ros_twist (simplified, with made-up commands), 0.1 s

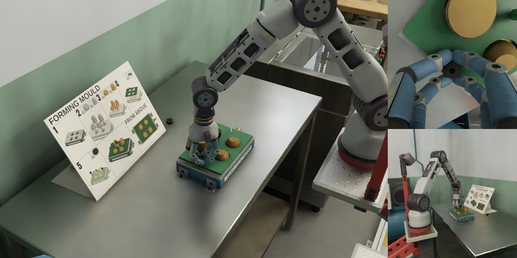R 713 317 77, 1 0 -100, -66 -75 -1, 0, tips 20 -7 144, 18 6 145, -18 7 144, -18 -7 145. Base. Camera 189 1232 981, 42 -69 -60, -85 -52 0

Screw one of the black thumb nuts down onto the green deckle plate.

twist: {linear: {x: 0.002, y: 0.003, z: 0.021}, angular: {x: 0.00, y: -0.01, z: 1.62}}
gripper: {position: 0.024}
thumb: {thumb_x: -0.004, thumb_y: -0.016, thumb_z: 0.002}
index: {index_x: 0.000, index_y: 0.021, index_z: -0.002}
middle: {middle_x: 0.000, middle_y: 0.021, middle_z: -0.001}
ring: {ring_x: 0.000, ring_y: -0.024, ring_z: 0.002}
cmd_vel: {linear: {x: 0.000, y: 0.000}, angular: {z: 0.00}}
